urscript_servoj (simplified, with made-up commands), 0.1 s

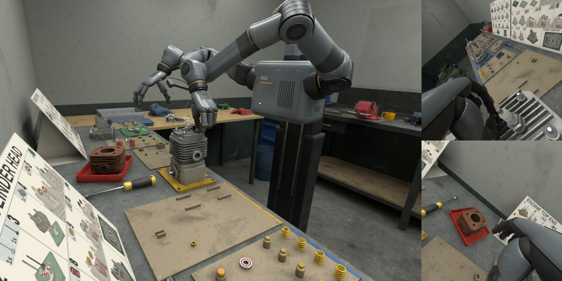R joints 91 109 -89 133 74 -57 57, 526 -330 232, -2 0 -100, 99 -10 -2, 96, tips 17 -21 118, 30 113 120, 6 114 121, -19 114 117. L joints 122 24 -106 96 112 -95 162, 514 -11 177, 0 0 -100, -17 -99 0, 0, tips 17 -35 107, 25 -56 108, 6 -44 69, -13 -40 61. Torso joints 668. Base. Camera 977 583 379, -62 -73 -29, -77 64 4
right: servoj([1.5858, 1.9050, -1.5592, 2.3222, 1.2969, -0.9982, 0.9983])
right: rq_move(0)
right: set_thumb([0.017, -0.021, 0.118])
right: set_index([0.030, 0.113, 0.120])
right: set_middle([0.006, 0.114, 0.121])
right: set_ring([-0.019, 0.114, 0.117])
left: servoj([2.1257, 0.4243, -1.8553, 1.6715, 1.9612, -1.6581, 2.8324])
left: rq_move(255)
left: set_thumb([0.017, -0.035, 0.107])
left: set_index([0.025, -0.056, 0.108])
left: set_middle([0.006, -0.044, 0.069])
left: set_ring([-0.013, -0.040, 0.061])
set_torso([0.668])
set_base([0.000, 0.000, 0.0000])

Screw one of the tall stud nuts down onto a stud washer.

right: servoj([1.5865, 1.9031, -1.5587, 2.3209, 1.2977, -0.9997, 0.9984])
right: set_thumb([0.017, -0.020, 0.118])
right: set_middle([0.006, 0.115, 0.121])
right: set_ring([-0.018, 0.114, 0.117])
left: servoj([2.1576, 0.5192, -1.8829, 1.8645, 1.7617, -1.5214, 2.6258])
left: set_thumb([0.018, -0.043, 0.103])
left: set_index([0.024, -0.047, 0.104])
left: set_middle([0.006, -0.044, 0.066])
left: set_ring([-0.013, -0.040, 0.059])
set_base([0.000, 0.000, -0.0001])
